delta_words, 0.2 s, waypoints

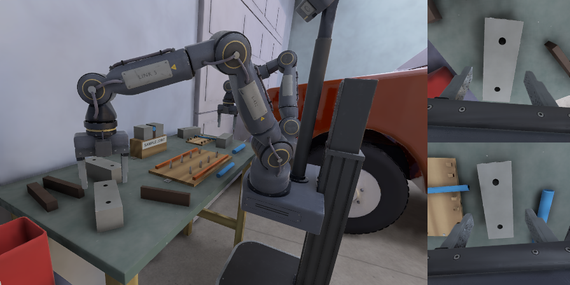R 90 235 1204, 0 100 0, 94 0 -34, 78. L -256 254 488, 0 100 0, 87 0 50, 78. Base. Camera 1167, 2 27 96, 100 -7 0

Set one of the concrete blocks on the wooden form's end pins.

R right 0 tipaway 0 L right 2 down 27 tipaway 0 B500501500
